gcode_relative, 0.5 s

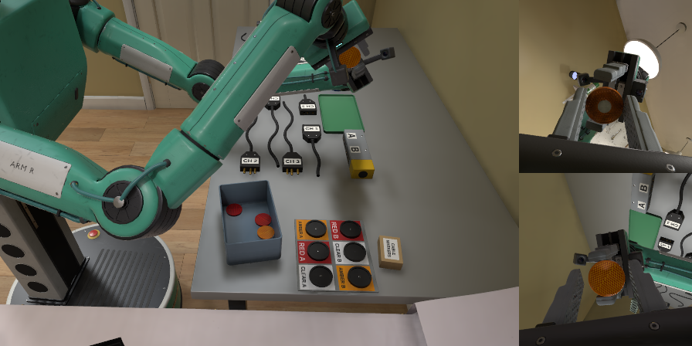R 771 -20 385, 41 62 -67, -80 -10 -59, 48. L 780 8 375, -10 -81 58, -55 53 65, 39. Camera 670 -718 711, -7 74 -67, 100 10 0

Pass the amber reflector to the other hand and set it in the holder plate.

T1 G91 G1 X0.5 Y3.8 Z-2.0 A0.0 B0.1 C0.0 S44.2
T2 G91 G1 X0.0 Y0.0 Z0.0 A0.0 B0.0 C0.0 S35.3
